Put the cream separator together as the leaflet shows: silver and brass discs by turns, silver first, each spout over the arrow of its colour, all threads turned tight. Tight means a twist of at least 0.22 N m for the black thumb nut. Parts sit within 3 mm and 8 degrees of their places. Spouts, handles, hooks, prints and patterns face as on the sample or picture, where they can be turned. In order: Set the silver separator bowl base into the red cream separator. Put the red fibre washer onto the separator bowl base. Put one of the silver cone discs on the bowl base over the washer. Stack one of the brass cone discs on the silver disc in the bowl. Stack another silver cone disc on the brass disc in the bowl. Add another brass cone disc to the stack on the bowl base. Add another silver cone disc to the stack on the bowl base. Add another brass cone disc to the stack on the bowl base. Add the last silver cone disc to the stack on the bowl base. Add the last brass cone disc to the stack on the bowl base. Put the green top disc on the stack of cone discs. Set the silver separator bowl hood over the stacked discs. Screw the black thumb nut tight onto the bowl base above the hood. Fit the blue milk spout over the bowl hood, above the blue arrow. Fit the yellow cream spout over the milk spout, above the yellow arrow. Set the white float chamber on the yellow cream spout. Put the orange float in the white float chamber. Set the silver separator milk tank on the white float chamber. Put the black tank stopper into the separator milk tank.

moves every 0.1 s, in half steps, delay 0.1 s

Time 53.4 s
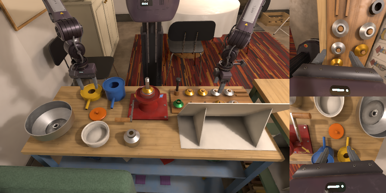C545 R424633401500600500400500493060e388533458 L598659425500600500496500400076e633545474

hold
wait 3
L496498502
hold
hold
hold
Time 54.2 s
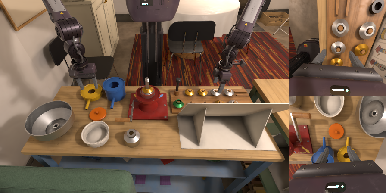C545 R424633401500600500400500493060e388533458 L597659425500600500496500400076e633545474

L498520498
L496540496500500498500e489522475
L498544500
L500538500
L500522502
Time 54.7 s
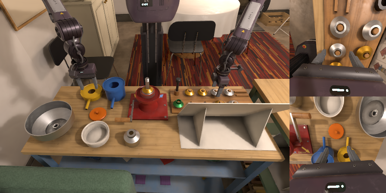C545 R424633401500600500400500493060e388533458 L597667424501600500496500400076e631549470

hold
hold
L500498500500500500478
L500498500
hold
